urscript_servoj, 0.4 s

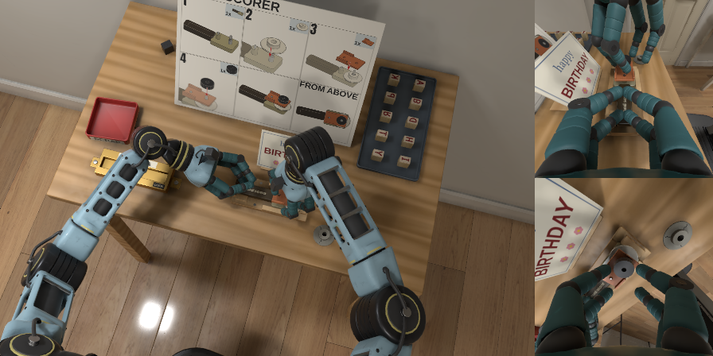R joints 76 5 -71 57 -103 96 5, 541 -4 867, -10 10 -99, -71 -70 0, 31, tips 18 -24 132, 19 24 131, -19 23 131, -19 -24 131. L joints 32 27 -23 80 -88 77 -160, 542 93 855, 9 -88 -47, -99 -10 0, 0, tips 19 5 131, 19 -8 130, -19 -7 131, -19 6 130. Torso joints 631. Base. Camera 177 -91 1964, 33 12 -94, 35 -94 0
servoj([1.3256, 0.0938, -1.2391, 1.0009, -1.8033, 1.6770, 0.0803]) # right
rq_move(183) # right
set_thumb([0.018, -0.024, 0.132]) # right
set_index([0.019, 0.024, 0.131]) # right
set_middle([-0.019, 0.023, 0.131]) # right
set_ring([-0.019, -0.024, 0.131]) # right
servoj([0.5559, 0.4697, -0.3940, 1.3959, -1.5325, 1.3502, -2.7872]) # left
rq_move(255) # left
set_thumb([0.019, 0.005, 0.131]) # left
set_index([0.019, -0.008, 0.130]) # left
set_middle([-0.019, -0.007, 0.131]) # left
set_ring([-0.019, 0.006, 0.130]) # left
set_torso([0.631])
set_base([0.000, 0.000, 0.0000])

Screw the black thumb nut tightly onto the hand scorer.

servoj([1.3947, 0.0484, -1.3552, 0.9227, -1.7674, 1.7441, -1.0633]) # right
set_thumb([0.018, -0.025, 0.131]) # right
set_index([0.019, 0.023, 0.131]) # right
servoj([0.5554, 0.4687, -0.3964, 1.3909, -1.5344, 1.3517, -2.7885]) # left
rq_move(254) # left
set_thumb([0.019, 0.003, 0.129]) # left
set_index([0.019, -0.005, 0.129]) # left
set_middle([-0.019, -0.001, 0.129]) # left
set_ring([-0.019, 0.004, 0.128]) # left
set_base([0.000, 0.000, -0.0003])
